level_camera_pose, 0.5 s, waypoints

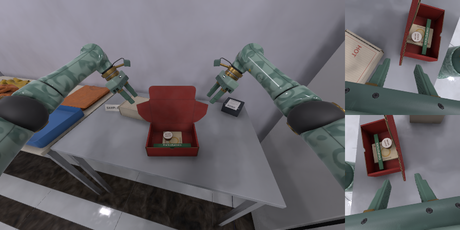R 188 296 481, -50 87 0, 0 0 100, 50. L -191 297 481, 50 87 1, 1 0 -100, 50. Base. Head 0 40. Camera 547, 0 65 76, 100 0 0
R547574370450587500500500600050 L452574370550587501501500400050 B500500500 E500500

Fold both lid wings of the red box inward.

R540587370450587500501501600050 L460587370550587500501499400050
